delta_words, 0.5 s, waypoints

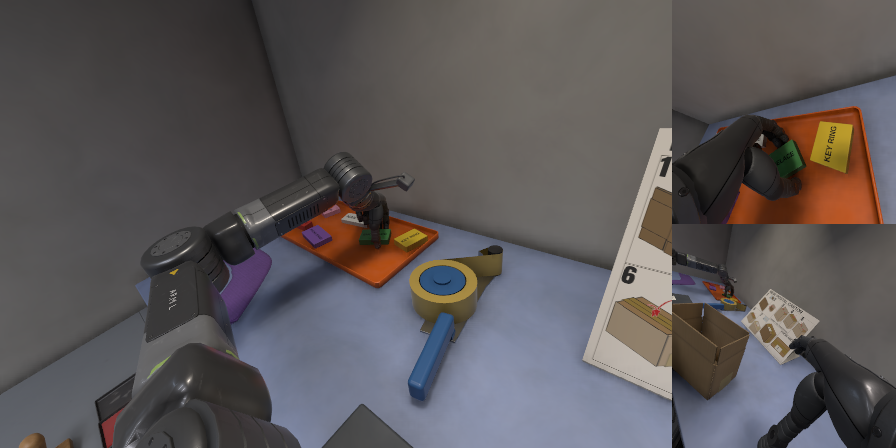R 421 197 -332, -18 91 38, 23 -33 92, 96, tips 14 -27 114, 21 121 114, 4 121 116, -13 122 112, -28 116 93. L 16 416 648, 0 100 0, -28 0 -96, 57, tips 15 -10 124, 23 -83 125, 6 -83 125, -10 -41 66, -21 -39 60. Base. Head 64 24. Camera 1236, -11 49 87, 98 21 0

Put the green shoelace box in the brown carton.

R right 0t501500500i500500500m500500500r500499500l499502498 L right 0 close 33t502468494i499518498m500518496r500500497l500500497 B500500500
